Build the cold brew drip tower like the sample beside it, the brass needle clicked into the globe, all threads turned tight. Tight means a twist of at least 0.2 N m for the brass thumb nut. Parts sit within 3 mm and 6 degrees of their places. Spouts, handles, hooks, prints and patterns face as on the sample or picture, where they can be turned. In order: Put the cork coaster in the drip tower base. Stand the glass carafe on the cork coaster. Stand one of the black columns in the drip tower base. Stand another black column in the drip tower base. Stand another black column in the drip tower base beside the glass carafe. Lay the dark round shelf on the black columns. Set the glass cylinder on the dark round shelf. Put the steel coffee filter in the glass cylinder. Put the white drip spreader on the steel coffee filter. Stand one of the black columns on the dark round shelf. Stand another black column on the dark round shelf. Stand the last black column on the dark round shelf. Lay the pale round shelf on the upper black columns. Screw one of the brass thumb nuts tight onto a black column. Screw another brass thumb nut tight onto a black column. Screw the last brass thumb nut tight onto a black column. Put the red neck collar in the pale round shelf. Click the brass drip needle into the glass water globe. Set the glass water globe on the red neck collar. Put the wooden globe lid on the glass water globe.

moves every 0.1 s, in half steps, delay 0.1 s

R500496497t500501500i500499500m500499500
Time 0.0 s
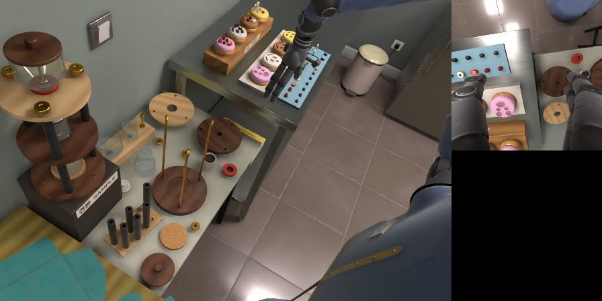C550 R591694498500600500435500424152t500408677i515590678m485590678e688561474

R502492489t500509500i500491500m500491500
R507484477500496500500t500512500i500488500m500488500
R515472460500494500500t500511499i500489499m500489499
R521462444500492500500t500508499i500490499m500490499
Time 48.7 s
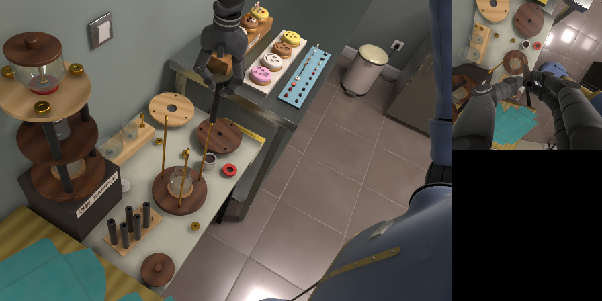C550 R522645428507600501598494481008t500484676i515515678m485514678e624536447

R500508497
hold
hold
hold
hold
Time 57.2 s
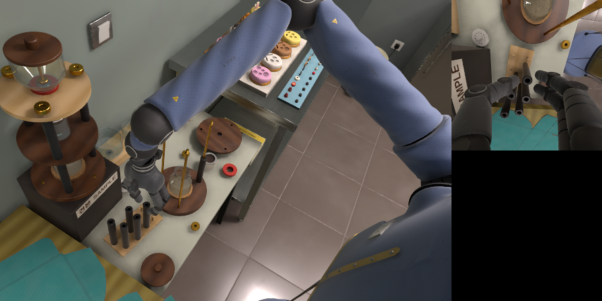C550 R482725381504600498590496456029t500474677i515525678m485525678e559588438

R501512496
hold
hold
hold
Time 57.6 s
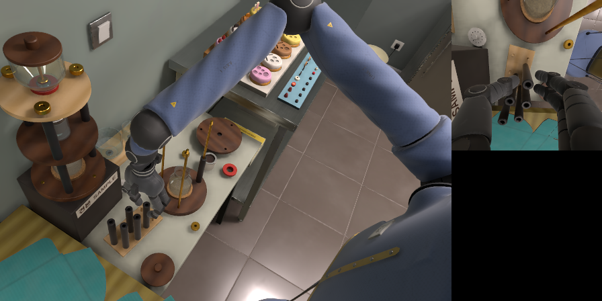C550 R482728381504600498590496456029t500474677i515525678m485525678e558591438

Rt500505500i500495500m500494500
hold
Rt500505500m500494500
Rt500505500i500495500m500494500
R501496499t500505500m500494500
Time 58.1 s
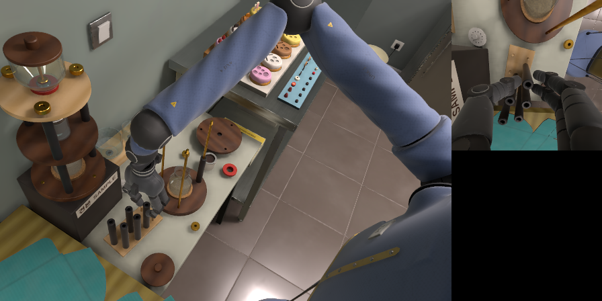C550 R482728381504600498590496456019t500479677i515521678m485520678e558591438

Rt500505500i500495500m500494500
R500498497t500505500i500495500m500494499
Rt500502499i500499500m500498499
Rt500504498i500498499m500497498
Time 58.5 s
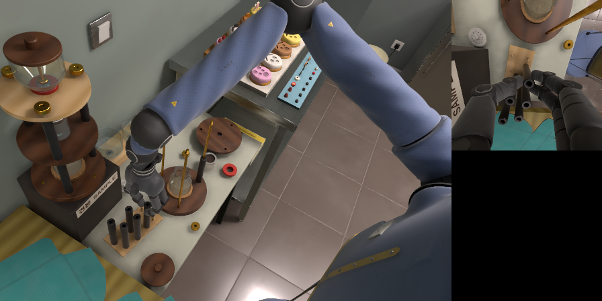C550 R482728381504600498590496456010t500483677i515517678m485514679e558590438

Rt500507497i500496498m500495498
Rt500508497i500494498m500494498
Rt500508497i500494498m500493498
hold
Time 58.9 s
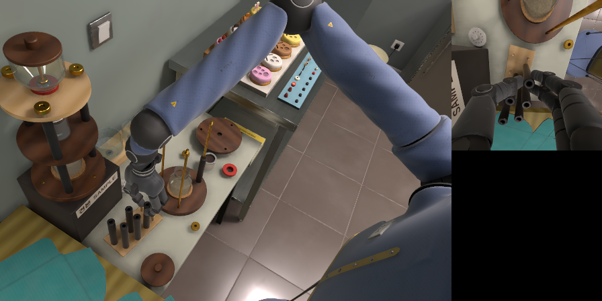C550 R482728381504600498590496456008t500484677i515516678m485514678e558590438

Rm500494498
hold
hold
R500480497
R500464497
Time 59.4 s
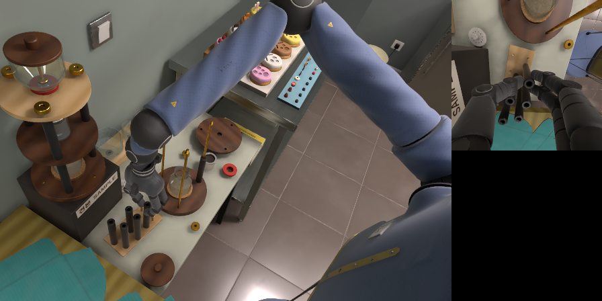C550 R481726381504600498590496456008t500484677i515516678m485513678e559590438

R501452499
R503444500500498500500e514464494
R503434506500494500500
R503426511501490499500
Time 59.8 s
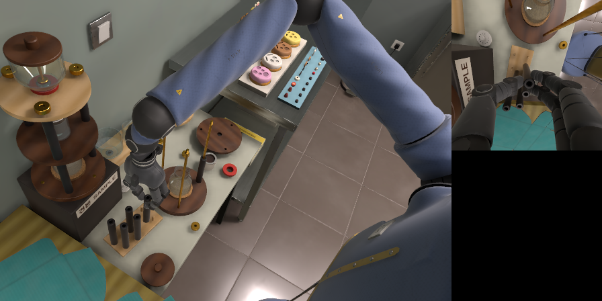C550 R482716381503600498590496457008t500484677i515516678m485513678e561584438

R506416527501484499500
R506410538500478500500
R509408543500474497500e541436496
R511408545501472499500e539434489
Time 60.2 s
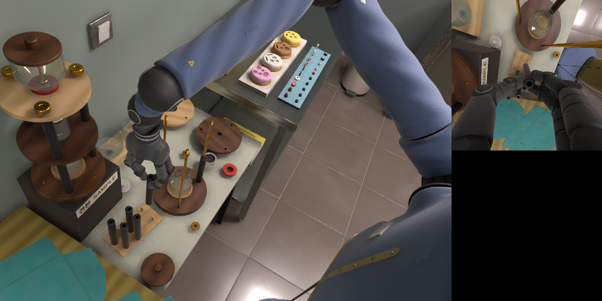C550 R483698388504600499595496470008t500484677i515516678m485513678e569571438

R509406543501472499500e542438489
R509408543501474499500e540442485
R509408543501474499500
R509406543501472499500
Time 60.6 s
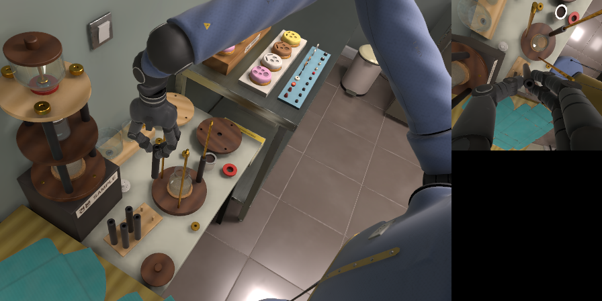C550 R486675400504600501600496493008t500484677i515516678m485513678e582553435

R508408542501474499500
R508408542501474499500
R509408543501472499500
R509406543503474500500e534446463
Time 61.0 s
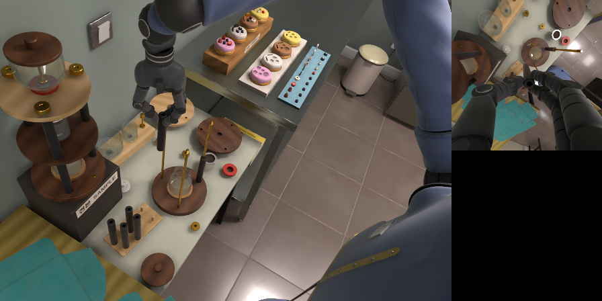C550 R488654411505600502599495515008t500484677i515516678m485513678e592541431

R511406542503474500500e530448457
R511410542501474499500e528454458
R509424541501474499500e521464462
R506440535503476500500
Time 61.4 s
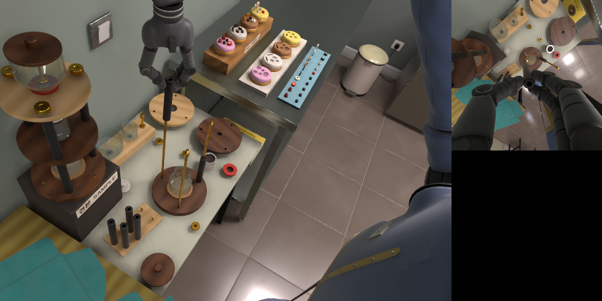C550 R490637420504600503595495532008t500484677i515516678m485513678e598532424

R504480520503486500500
R503514506
R500518500
hold
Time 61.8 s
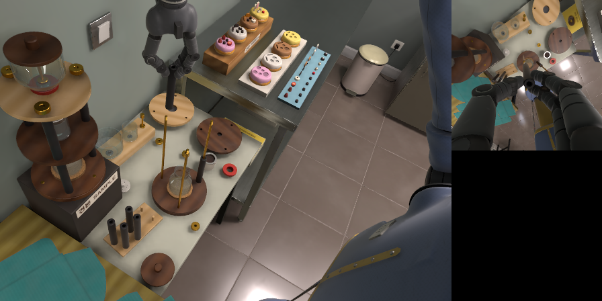C550 R491635424504600505591494540008t500484677i515516678m485513678e601529421

hold
hold
hold
R494512500
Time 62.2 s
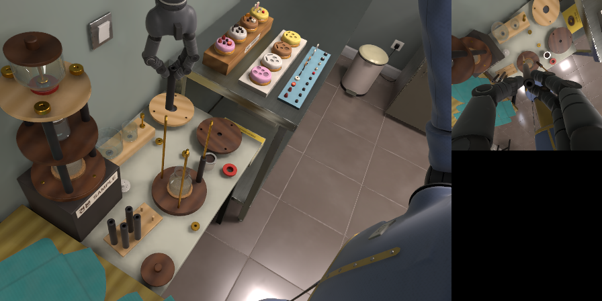C550 R491635424504600505591494540008t500484677i515516678m485513678e600529421

R490526505500500497500
R492530503
R496528499
R500520497
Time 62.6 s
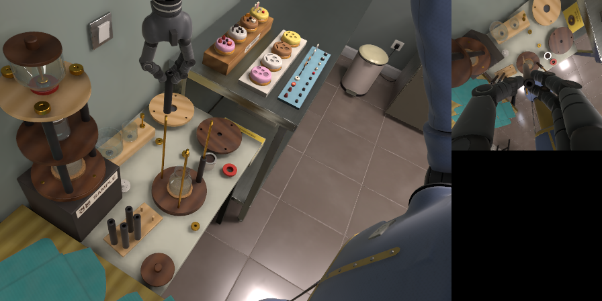C550 R489641425506600505591493540008t500484677i515516678m485513678e597532423

R503516497
R501516496
R498514496
R498514496
